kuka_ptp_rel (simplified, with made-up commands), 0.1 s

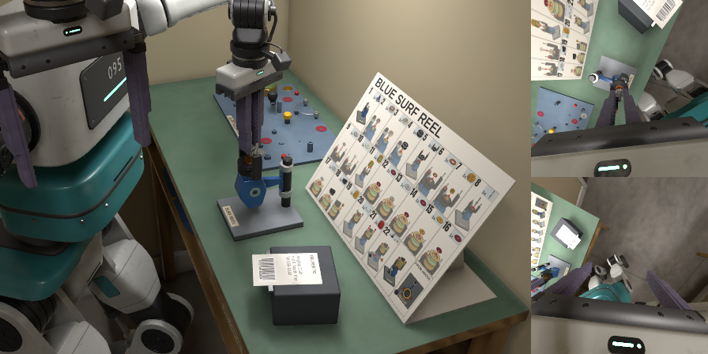R joints 163 62 -108 116 142 -115 100, 243 -278 405, 0 0 -100, -63 -78 0, 128. L joints 102 43 -86 126 104 -95 54, 335 144 186, 0 0 -100, -50 -86 0, 17. Torso joints 320. Base. Camera 552 -786 757, -16 81 -56, 98 20 1

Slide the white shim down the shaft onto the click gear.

L: PTP_REL {A1 -0.12, A2 0.01, A3 -0.07, A4 0.07, A5 -0.16, A6 0.08, A7 0.03}
L: GRIP(0.1)
